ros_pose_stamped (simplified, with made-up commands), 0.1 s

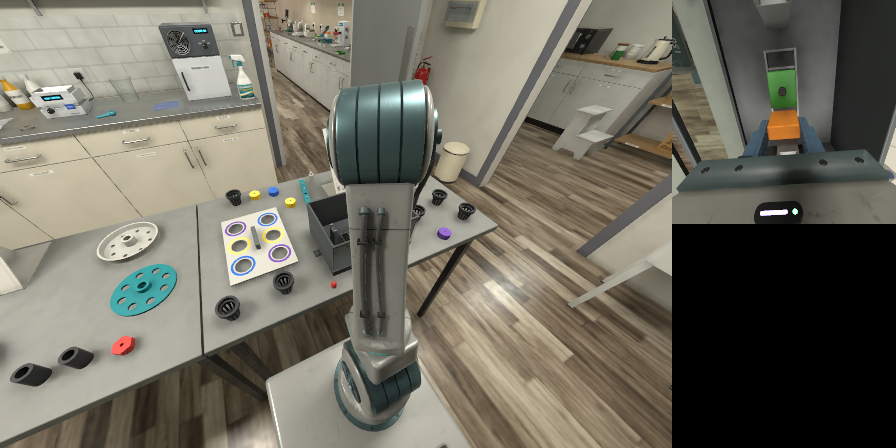R 424 -215 940, -1 0 -100, 100 0 -1, 41. Base. Camera -3 115 1431, 64 -30 -71, -42 -91 0
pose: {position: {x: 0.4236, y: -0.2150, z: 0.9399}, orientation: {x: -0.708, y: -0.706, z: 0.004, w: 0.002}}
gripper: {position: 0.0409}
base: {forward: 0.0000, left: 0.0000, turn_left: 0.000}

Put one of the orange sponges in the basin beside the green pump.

pose: {position: {x: 0.4236, y: -0.2150, z: 0.9328}, orientation: {x: -0.711, y: -0.703, z: 0.000, w: 0.003}}
gripper: {position: 0.0329}
base: {forward: -0.0001, left: 0.0000, turn_left: 0.000}
